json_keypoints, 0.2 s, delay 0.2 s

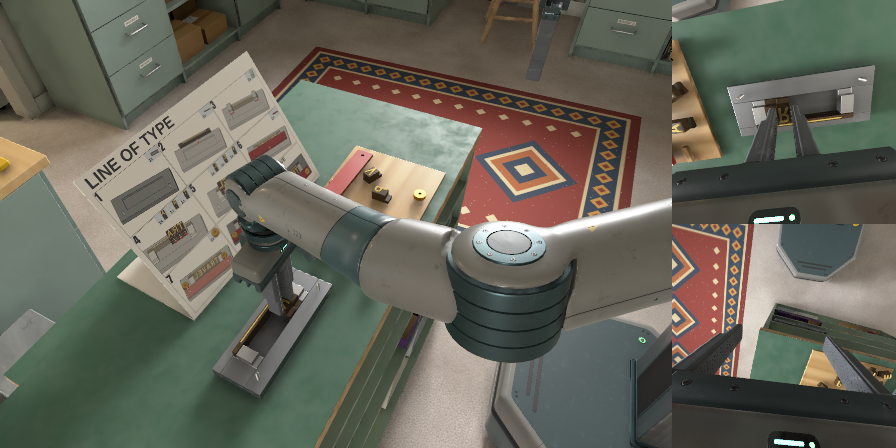R 425 -174 1095, 0 0 -100, 0 100 0, 128. L 726 395 899, 0 0 -100, 12 99 0, 22. Camera 450 789 1604, 27 -62 -74, -93 -37 -3
{"right": {"points": [425.1, -173.6, 1215.0, 424.8, -247.8, 1095.1, 424.9, -99.8, 1094.8]}, "left": {"points": [725.9, 395.2, 1018.8, 728.7, 415.9, 898.8, 723.7, 374.6, 898.8]}}

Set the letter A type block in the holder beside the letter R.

{"right": {"points": [424.9, -174.3, 1214.9, 424.8, -248.4, 1095.0, 424.9, -100.4, 1094.8]}, "left": {"points": [726.4, 393.6, 1022.5, 730.0, 420.5, 902.5, 723.0, 366.8, 902.5]}}
